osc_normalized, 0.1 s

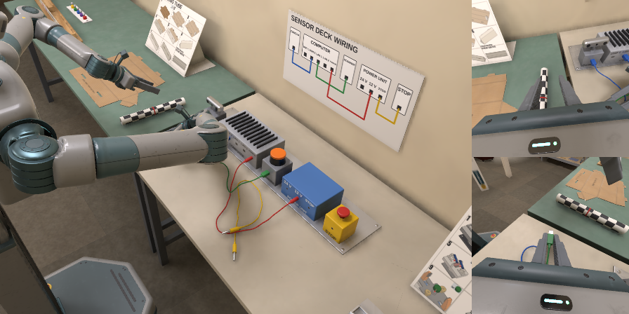R 550 148 49, -32 74 -59, 92 40 0, 16. L 611 319 164, 76 0 -65, 1 -100 0, 45. Base. Camera 42 -1052 1100, 43 60 -68, 81 -59 -1

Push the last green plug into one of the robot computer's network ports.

[0.016, -0.027, 0.043, 0.054, 0.019, -0.106, 1.00, 0.000, 0.000, 0.000, 0.000, 0.000, 0.000, 0.30, 0.000, 0.000, 0.000]
